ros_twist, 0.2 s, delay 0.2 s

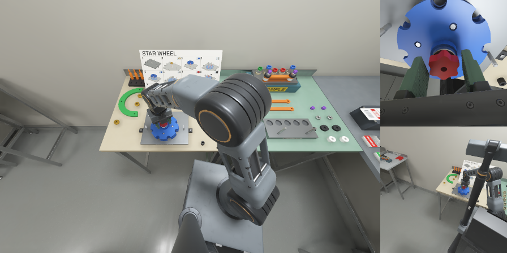R 309 382 92, 0 1 -100, 64 -77 0, 50. Base. Head 12 60. Camera 5 181 638, 49 10 -87, 21 -98 0

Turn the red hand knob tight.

twist: {linear: {x: 0.000, y: 0.000, z: 0.000}, angular: {x: 0.03, y: 0.01, z: 2.18}}
gripper: {position: 0.050}
cmd_vel: {linear: {x: 0.000, y: 0.000}, angular: {z: 0.00}}
head: {pan: 0.00, tilt: 0.00}
